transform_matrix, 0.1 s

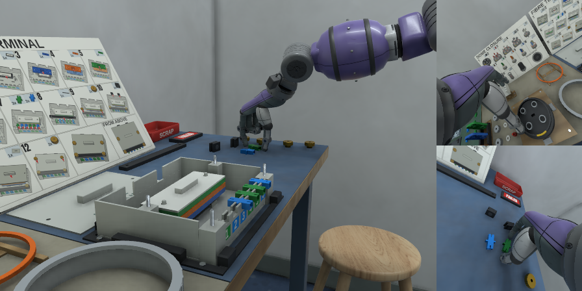R 458 -452 15, 0 0 -100, 93 -36 0, 27, tips 15 18 125, 15 77 125, 7 43 74, -10 40 66. L 411 353 255, 0 0 -100, -100 0 0, 96, tips 15 12 123, 21 -106 124, 4 -106 125, -13 -107 122. Base. Camera 156 400 245, 41 -88 -25, -91 -42 -1
right matrix: 0.364 0.932 -0.003 0.458 0.932 -0.364 -0.002 -0.452 -0.003 -0.002 -1.000 0.015; gripper: 0.027; thumb: 0.015 0.018 0.125; index: 0.015 0.077 0.125; middle: 0.007 0.043 0.074; ring: -0.010 0.040 0.066
left matrix: -0.001 -1.000 0.000 0.411 -1.000 0.001 0.001 0.353 -0.001 0.000 -1.000 0.255; gripper: 0.096; thumb: 0.015 0.012 0.123; index: 0.021 -0.106 0.124; middle: 0.004 -0.106 0.125; ring: -0.013 -0.107 0.122
base: 0.000 0.000 0.000

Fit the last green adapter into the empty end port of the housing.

right matrix: 0.363 0.932 -0.003 0.458 0.932 -0.363 -0.003 -0.452 -0.004 -0.002 -1.000 0.014; gripper: 0.020; thumb: 0.015 0.024 0.125; index: 0.015 0.073 0.126
